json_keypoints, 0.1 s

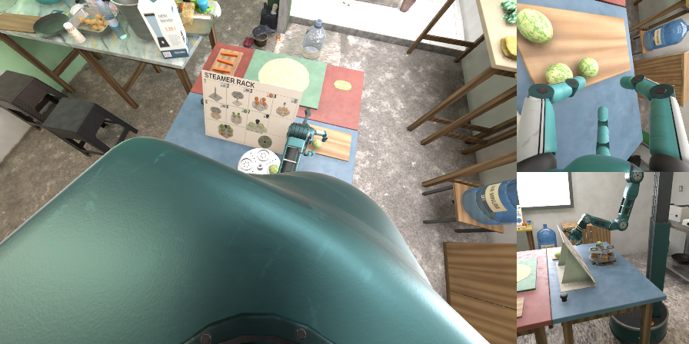R 543 70 93, 46 -49 -74, -38 -86 34, 61, tips 0 -39 152, 34 19 152, -33 19 152. Base. Head 37 70. Camera 74 33 793, 28 21 -94, 61 -80 0
{"arm": {"points": [487.2, 129.2, 181.9, 557.7, 104.6, 79.7, 527.4, 35.2, 107.3], "thumb": [0.0, -38.6, 152.3], "index": [33.5, 19.4, 152.3], "middle": [-33.4, 19.3, 152.5]}, "base": [0.0, 0.0, 0.000], "head": [0.651, 1.217]}

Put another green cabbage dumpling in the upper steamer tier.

{"arm": {"points": [521.6, 127.3, 170.6, 590.3, 105.8, 66.5, 561.2, 35.4, 93.0], "thumb": [0.0, -38.3, 152.3], "index": [33.2, 19.3, 152.3], "middle": [-33.0, 19.6, 152.5]}}
